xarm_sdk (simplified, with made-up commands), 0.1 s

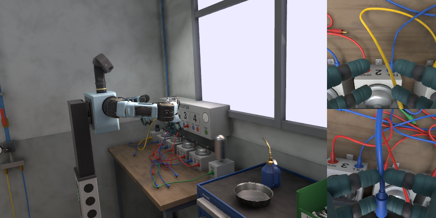R 469 -148 223, 0 0 -100, -20 98 0, 1, tips 19 -8 106, 19 9 107, -19 12 107, -19 -11 107. L 443 281 202, 0 0 -100, 0 100 0, 24, tips 19 20 109, 19 -20 109, -19 -19 109, -19 20 110. Base. Camera -269 -1567 674, 42 89 -17, 90 -44 -7
right.set_servo_cartesian([468.5, -148.5, 223.4, 179.8, 0.1, -168.2])
right.set_gripper_position(6)
right.move_thumb(18.6, -7.9, 106.4)
right.move_index(18.6, 9.1, 107.0)
right.move_middle(-18.6, 11.9, 106.8)
right.move_ring(-18.6, -11.5, 106.8)
left.set_servo_cartesian([443.0, 281.4, 202.0, 179.9, -0.1, 180.0])
left.set_gripper_position(180)
left.move_thumb(18.6, 20.0, 109.3)
left.move_index(18.6, -19.9, 109.3)
left.move_middle(-18.6, -19.3, 109.2)
left.move_ring(-18.6, 20.0, 109.6)
base.move(0.0, 0.0, 0.0)

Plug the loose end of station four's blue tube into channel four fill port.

right.set_servo_cartesian([534.0, -153.8, 225.8, 179.9, 0.5, -177.7])
right.set_gripper_position(0)
right.move_thumb(18.6, 7.4, 91.8)
right.move_index(18.6, -13.7, 81.7)
right.move_middle(-18.6, -10.9, 82.8)
right.move_ring(-18.6, 11.3, 81.9)
left.set_servo_cartesian([442.9, 281.3, 202.0, 180.0, -0.1, 180.0])
left.move_thumb(18.6, 20.0, 109.2)
left.move_index(18.6, -19.5, 109.2)
left.move_middle(-18.6, -19.8, 109.3)
left.move_ring(-18.6, 20.5, 109.8)
base.move(0.0, -0.1, 0.0)
